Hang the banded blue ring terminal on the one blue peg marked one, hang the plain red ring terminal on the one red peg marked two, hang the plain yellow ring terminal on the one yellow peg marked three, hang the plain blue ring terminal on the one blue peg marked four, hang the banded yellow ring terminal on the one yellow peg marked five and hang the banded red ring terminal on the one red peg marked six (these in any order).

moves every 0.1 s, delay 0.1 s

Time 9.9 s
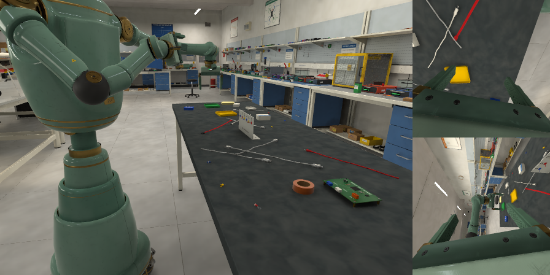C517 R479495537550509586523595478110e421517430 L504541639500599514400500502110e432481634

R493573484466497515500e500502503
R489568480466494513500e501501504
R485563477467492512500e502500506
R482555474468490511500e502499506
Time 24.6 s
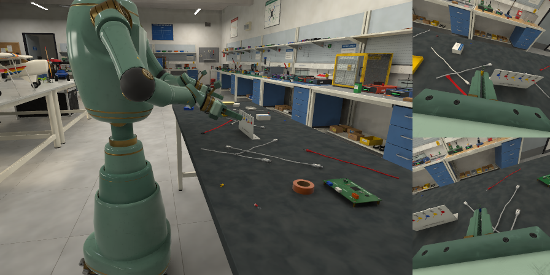C517 R532554504590541512514499401004e452515432 L519549603591540513514500401006e429523653

B494505522
hold
hold
hold
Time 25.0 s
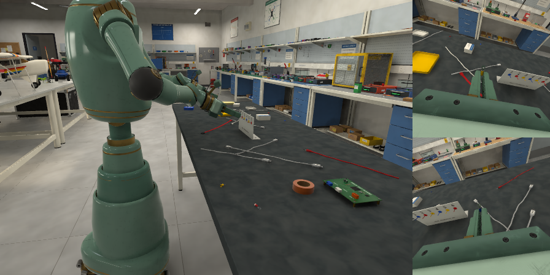C517 R532554513590541517519500402004e457515438 L514549610590540518519500402006e418523657

hold
hold
L501502494
L503506486
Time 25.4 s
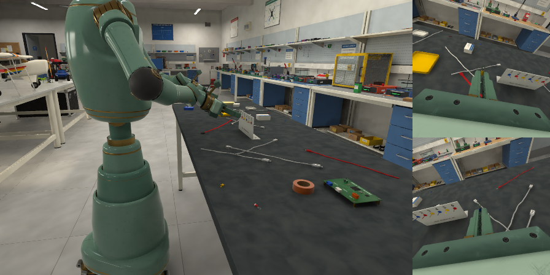C517 R532554512590541517519500402004e456515437 L514549610590541518519500402006e418523657

L506511475
L509516465
L510519459
L510520456
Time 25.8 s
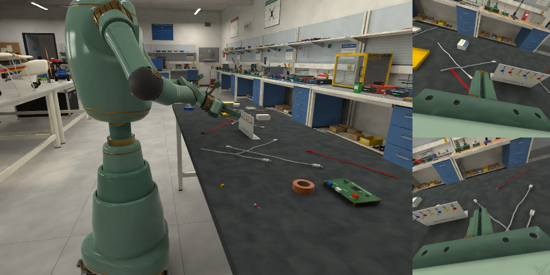C517 R532554512590541517519500402004e456515437 L517554598590541518519500402006e422528648

L510520456
L511520456
L511519457
L511519457
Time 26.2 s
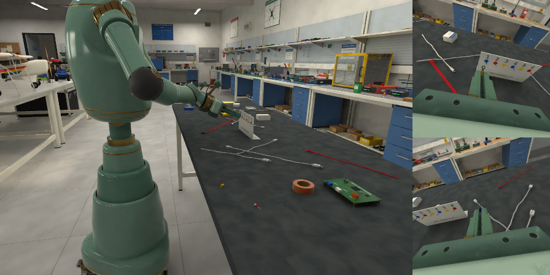C517 R532554512590541517519500402004e456515437 L522563580590540518519500402006e429534631

L514518463499499500500
L518516471
L522513482
L523510492
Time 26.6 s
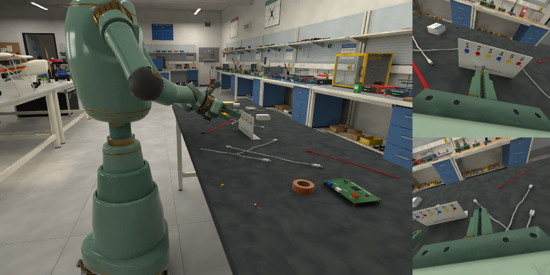C517 R532554512590541517519500402004e456515437 L528570565590540519520500402006e435535614

L522506499
L518504502
L511502503
L507500502
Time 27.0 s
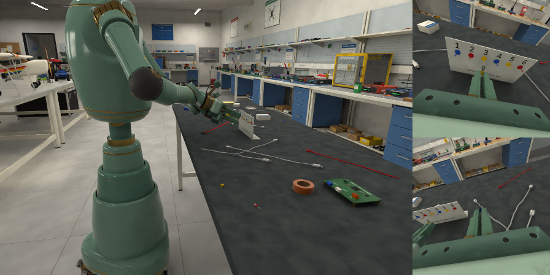C517 R532554512590541517519500402004e456515437 L537573565590540518520500402006e441532608

L503500501
hold
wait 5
L501499500
L502498500
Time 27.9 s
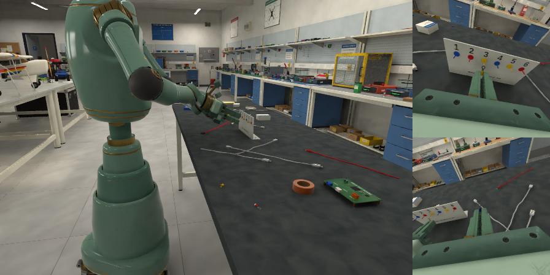C517 R532554512590541517519500402004e456515437 L538573565590541518520500402006e442531608

L502498500
L502499501
L503500501
L505501501
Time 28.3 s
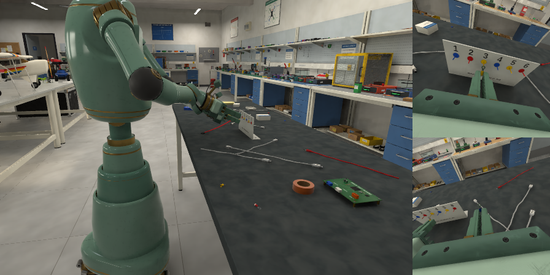C517 R532554512590541517519500402004e456515437 L539572565590541518520500402006e443531608

L506501501
L507501502
L507501502
L506500502
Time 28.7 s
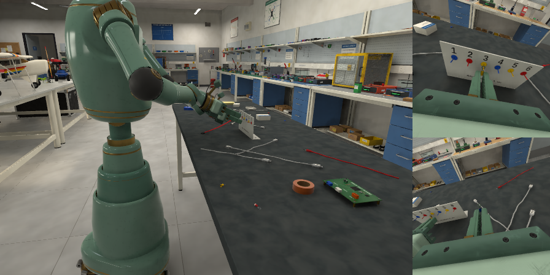C517 R532554512590541517519500402004e456515437 L542573566590541518520500402006e445530607

L503500501
hold
hold
L499499500500500500514
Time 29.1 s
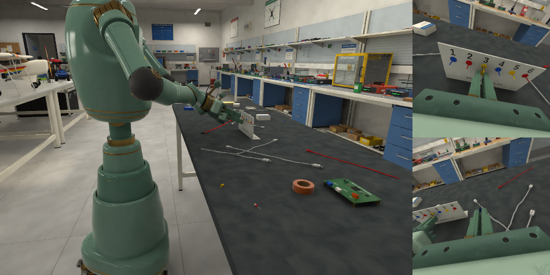C517 R532554512590541517519500402004e456515437 L543573566590541518520500402006e446529606

L500500500500500500513
L500500500
hold
L498499500
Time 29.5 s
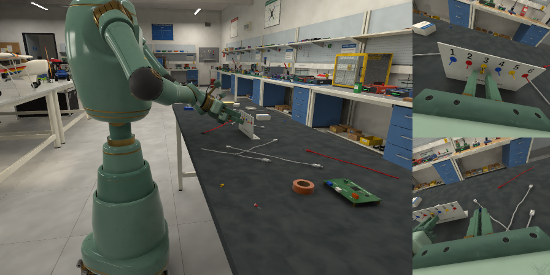C517 R532554512590541517519500402004e456515437 L543573566590541518520500402019e446529606

L494497499e499500505
L489495498
L482491496
R499500501 L476489498
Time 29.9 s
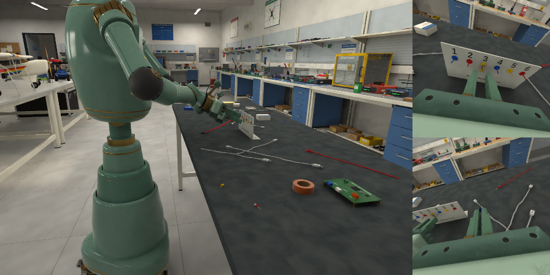C517 R532554512590541517519500402004e456515437 L540572565590541518520500402019e445529608

R498501507 L467484506
R497503515 L463481519501500500500
R495507529 L468483536
R492510541 L479486549
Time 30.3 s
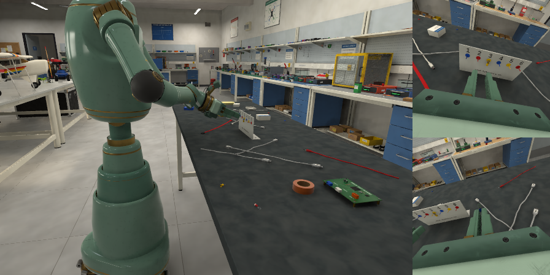C517 R532555516590541517519500402004e457517440 L527565570589541518520500402019e436534616

R491511549 L485489555
R491511551 L487490555500500500500
R490512551 L486489555
R489512551 L486489555e481479550
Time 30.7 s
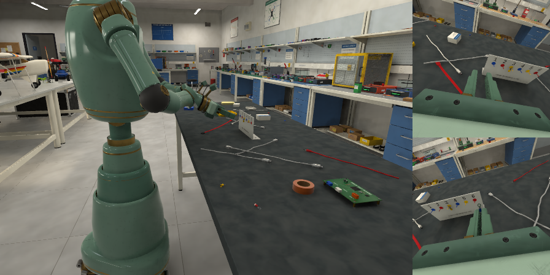C517 R528560537590541517519500402004e458528456 L520561592589541518519500402019e427533637

R490511551500499500500 L486490554e481476548
R491511551 L487490553e479473544
R490512551 L488491549500501500500e478474539
R491511549 L490491542e481475531
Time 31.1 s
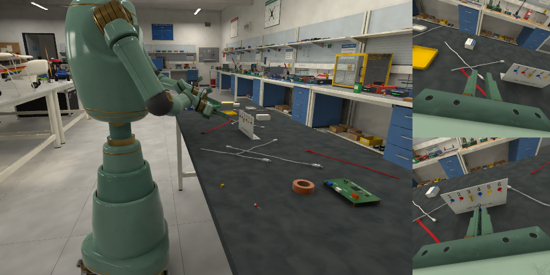C517 R524565558590540517519499402004e458535476 L514557614590541517519500402019e418523656

R495511544 L492494530e487482521
R502510539 L495496519
R510510529501499501500 L498498508
R518507520 L500499502
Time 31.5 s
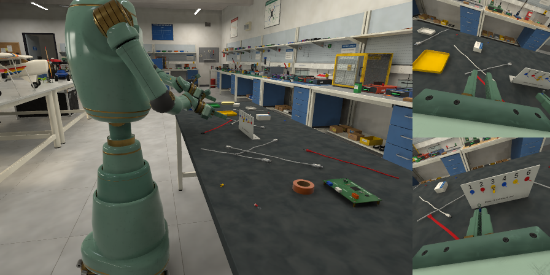C517 R523570576590540517519499402004e457536495 L511555626590541517518500402019e412515666

R520505511
R518504506
R512503502
R508501501
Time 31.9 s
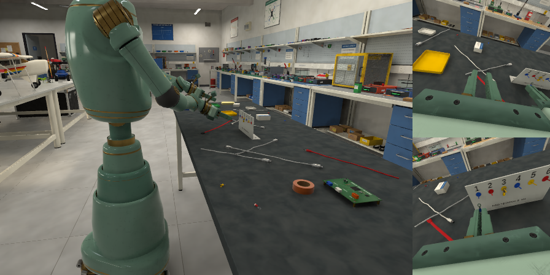C517 R531572581590540518520500402004e461532503 L512555626590541517519500402019e412515667

hold
hold
hold
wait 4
R504499500
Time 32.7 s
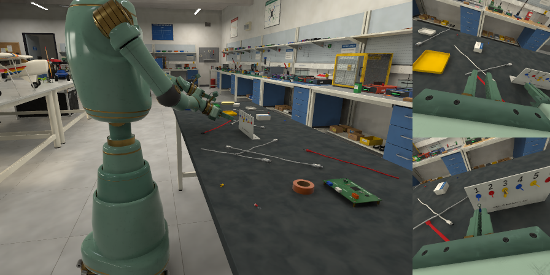C517 R532572581589541519520500402004e462531504 L512555626590541517519500402019e412515666

R507499500
R508499501
R506500501
R505500502
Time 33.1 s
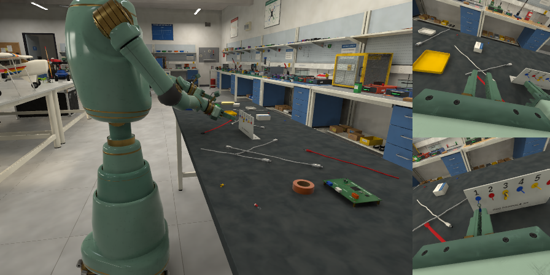C517 R535572581590541518520500402004e463530505 L512555626590541517519500402019e412515666

R505501501
R506501501
R507501501
R507501501
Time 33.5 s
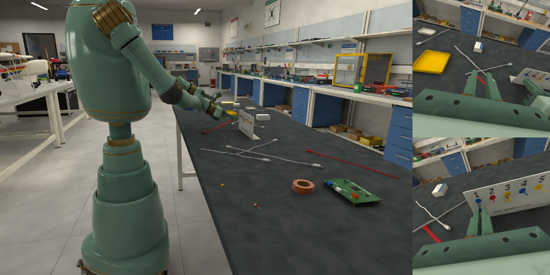C517 R537573582590541518520500402004e464529506 L512555626590541517519500402019e412515666

R506500501
R503500501
hold
hold
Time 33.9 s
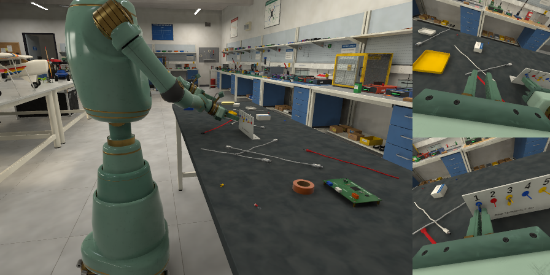C517 R540573582589541519520500402004e465528508 L512555626590541517519500402019e412515666

hold
hold
R500499499500500500515
hold
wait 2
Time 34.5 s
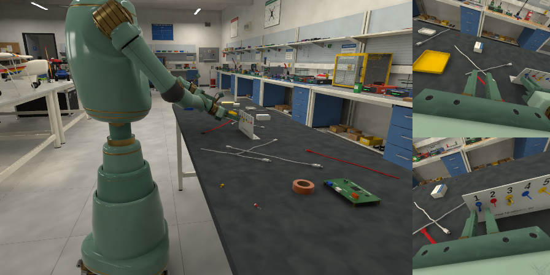C517 R540573582589541519520500402019e465528508 L512555626590541517519500402019e412515666

R499500500
R494498499
R488495498
R482491496
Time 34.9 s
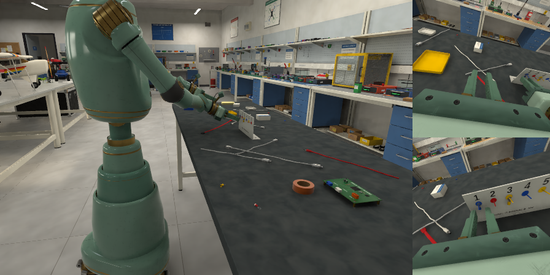C517 R539573582589541518520500402019e465528507 L512555626590541517519500402019e412515666

R477489493e493508484
R473484481
R472481467
R484482454
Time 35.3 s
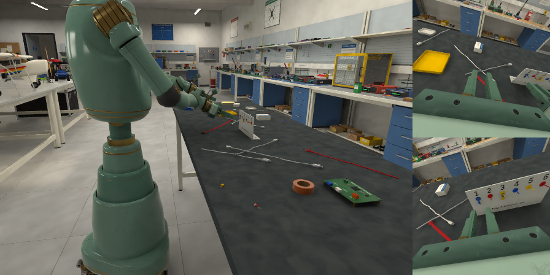C517 R529568578589541519520500402019e462532499 L512555626590541517518500402019e412515666

R498484447500501499500
R506487444
R508488443
R508488442
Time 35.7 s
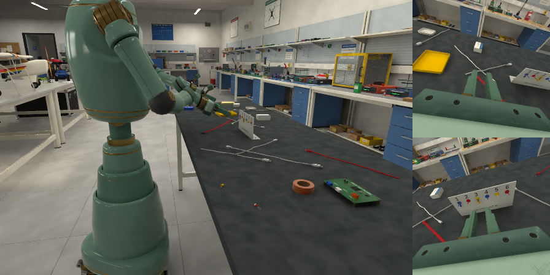C517 R526561558589541518520500402019e459534478 L512555626590541517518500402019e412515666

R507487443
R506488449500501500500e499481454
R506490457e499481462
R505493469e499485473
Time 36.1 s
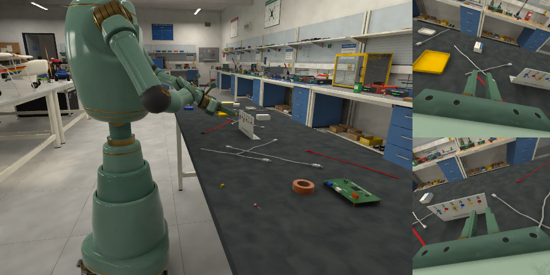C517 R529557535589541518519500402019e459527456 L512555626590541517518500402019e412515666

R503496480
R501498491
R500499497
hold
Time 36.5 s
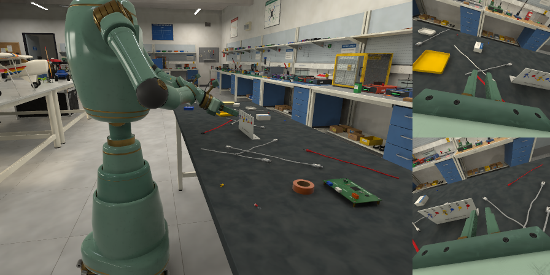C517 R531555526590541518519500402019e458523448 L512555626590541517518500402019e412515666

hold
B500499500
B500494498
B500487496
L500499498501500500500 B501480494
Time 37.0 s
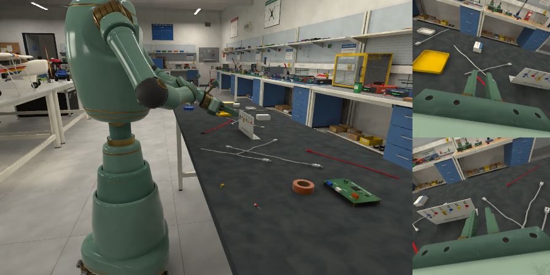C517 R531555524590541517519500402019e458523447 L512555624590541516518500402019e412515666

B501473491
B501466489
B501461487
B501455485
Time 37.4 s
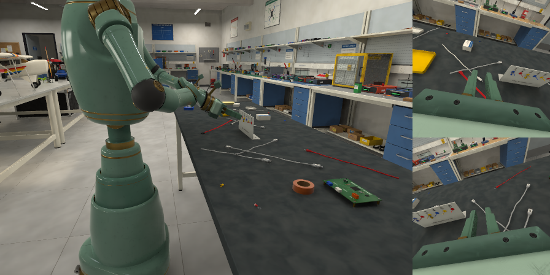C517 R533555508590541515516500401019e458523435 L517555609590541514515500401019e418515655

L500499499 B500450484
B500446483
B501442481
B501441480
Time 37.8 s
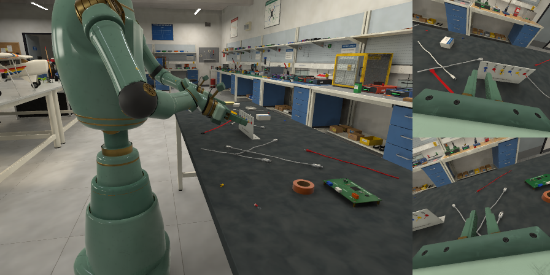C517 R535555481591541510511500401019e457523412 L524554582591541510511501401019e427515633

B501438480
B501437479
B501437479
B501437479
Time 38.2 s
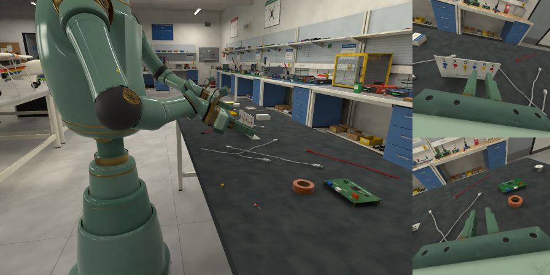C517 R536555447591541505505500400019e454523384 L531554549591541504505501400019e437515607

B501440481
B501442481
B501445482
B501449483
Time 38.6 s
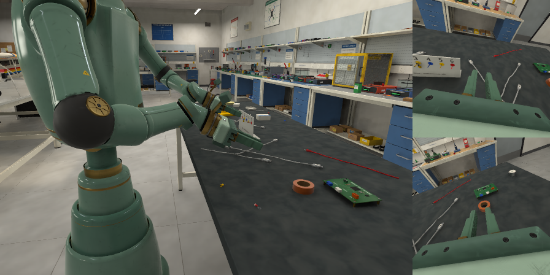C517 R535555415591541500499500400019e449523356 L536554517591541499499501400019e445515579

B501454485
B501459487
B501464489
B500470490
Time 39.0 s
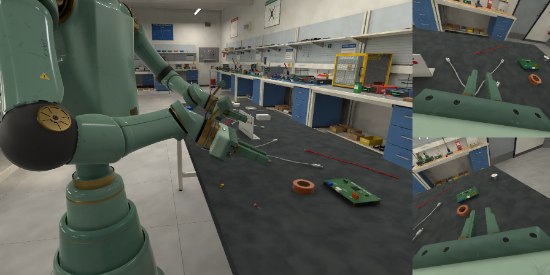C517 R533555391591541496495500400019e445523335 L538554493591541496495501400019e451515558

B500478492
B500485495
B500492498
hold
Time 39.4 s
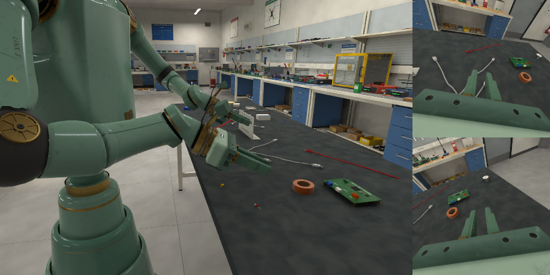C517 R531555380591541494493500400019e442523324 L539554482591541494493501400019e453515547

hold
R500499499 L499500499
R499500493 L497502493497499504500
R499500485 L493505485494498509500
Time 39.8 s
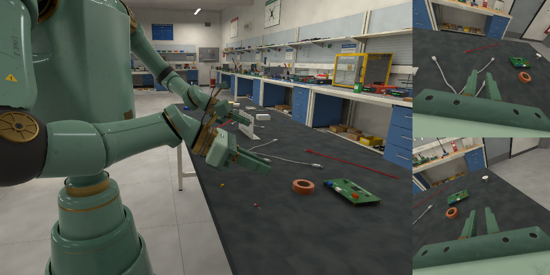C517 R532555379591541494493500400019e442523323 L538555481591541494493500400019e453515546

R499499479 L488508472490495517500
R499499476 L483512460486492523500
R499499480500501500500 L479515452485490528500
R499499487 L477516450485488530500
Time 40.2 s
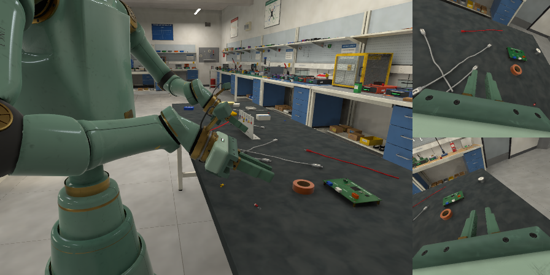C517 R531555371591541494493500400019e439519318 L533559468578562492504483402019e456520539

R499499494 L476515450486486531500
R500500498 L475514449488485531500
R500500500 L475514450490484531500
L475513450492483531500
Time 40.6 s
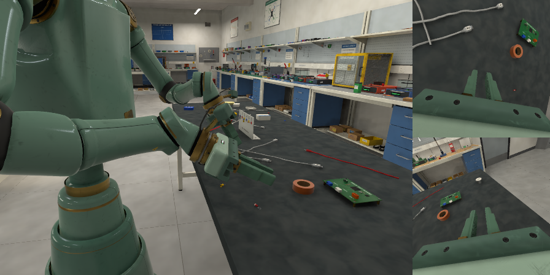C517 R531555369591541493492500400019e438517316 L523565447546588490534473410019e462530518

L475514452494483530500
L476515454497483529500
L480516463499485525500
L485517473500487520500
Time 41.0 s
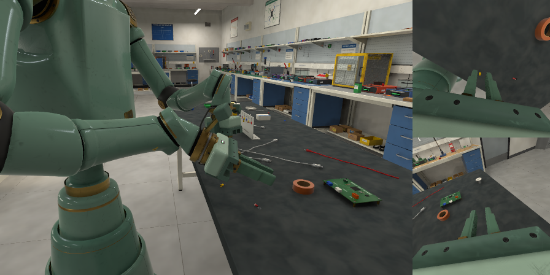C517 R531555369591541493492500400019e438517316 L513572427508599490563487424019e465533492

L491516486500491514500
L496511495500495508500
L499505499
L500502500500499501500
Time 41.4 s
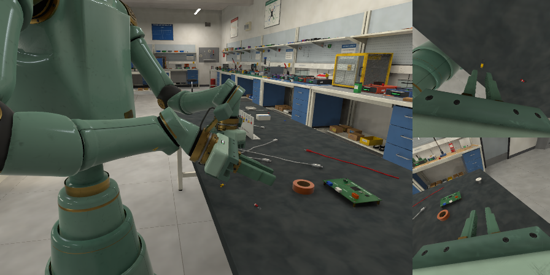C517 R531555369591541493492500400019e438517316 L509577422490599490573500431019e467531482

hold
hold
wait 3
L499504500
L499509499499501499500
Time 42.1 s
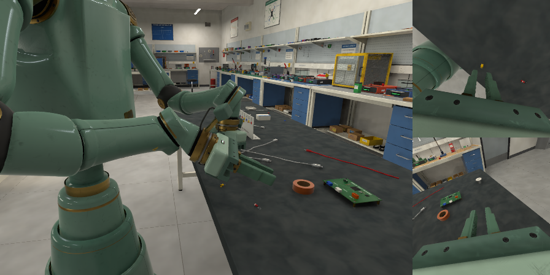C517 R531555369591541493492500400019e438517316 L509578422490599490573501432019e467531482

L498515499
L498517499500502500500
L499516499
L500512499
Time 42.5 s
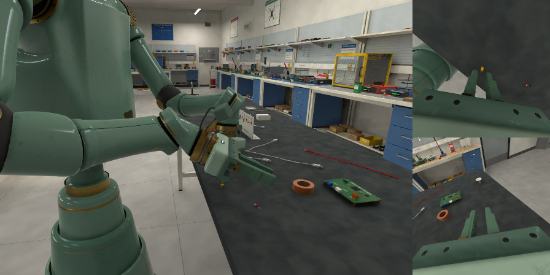C517 R531555369591541493492500400019e438517316 L509583421490599490572500431019e466532482

L500508500
L500505500
hold
hold
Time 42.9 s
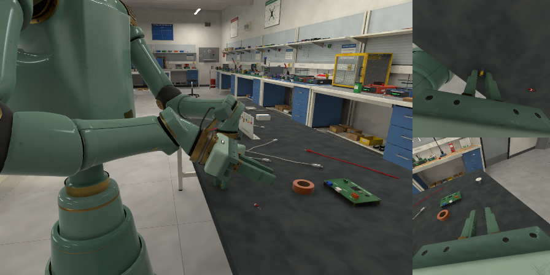C517 R531555369591541493492500400019e438517316 L509587421490599490572500430019e466532481

hold
L499501500499500500481
hold
L500501500
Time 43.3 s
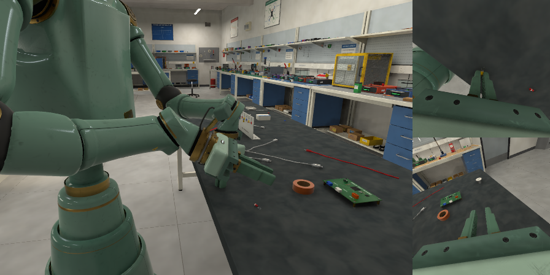C517 R531555369591541493492500400019e438517316 L509587421490599489572500430006e466532481

hold
L500499500
L500495500
L500489500
L500482501
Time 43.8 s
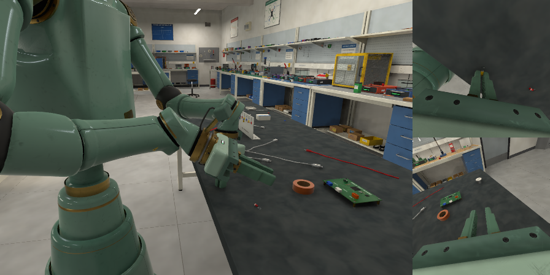C517 R531555369591541493492500400019e438517316 L509587421490599489571500430006e466532482

R500501502502500502500 L501478502500502496500
R500504507505501506500 L503476504500506490500
R501509514512504513500 L509475514501511482500
R501514522518508522500 L518473528502516474500
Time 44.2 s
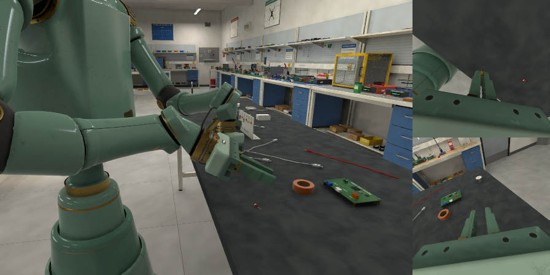C517 R531556370589545494492503400019e439518316 L510578422497599489569494428006e466532484

R502517528523512528500 L524475540503519468500
R501519532523515532500 L527480546505520467500
R500519532522517534500 L528483549508519466500
R498518532520518535500 L528483549510518466500
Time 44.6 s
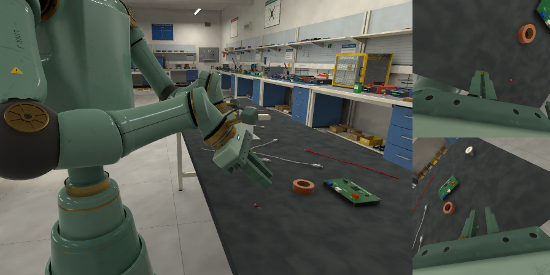C517 R532563380567575499470525408019e448521326 L519568436535593489542474413006e465533504

R497518531517520535500 L527483548513517466500
R497519530513521534500 L527482548515515467500
R497519524510520531500 L525483546515512469500
R497518517507517527500 L522484541514509472500
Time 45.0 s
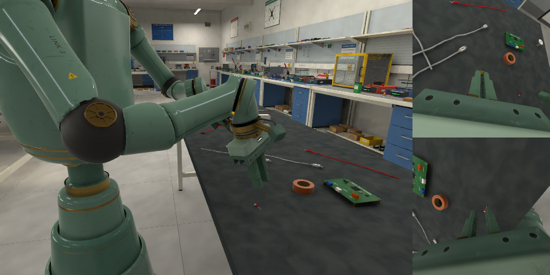C517 R532571392524597507434521428019e463523343 L531561457572568491507480402006e462525528

R496514509504513520500 L516488532512507477500
R497510504502508513500 L510492522509504484500
R498506501500504507500 L505495512505502491500
R499502500500502503500 L502497505
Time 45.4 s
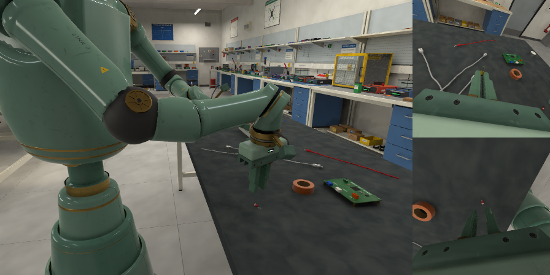C517 R530577397495599511417502444019e471520354 L538556471590543492493497400006e458519540

hold
hold
hold
hold
L500500500
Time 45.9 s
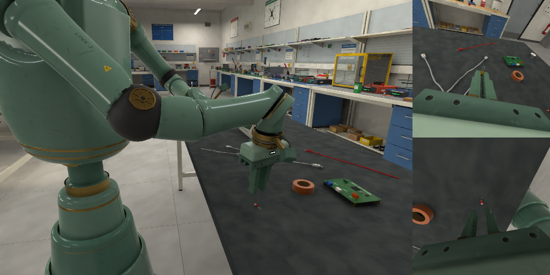C517 R530578397493599511416500445019e471519355 L539555472591540492492499400006e457518540

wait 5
R499499499
hold
hold
hold
R499505500
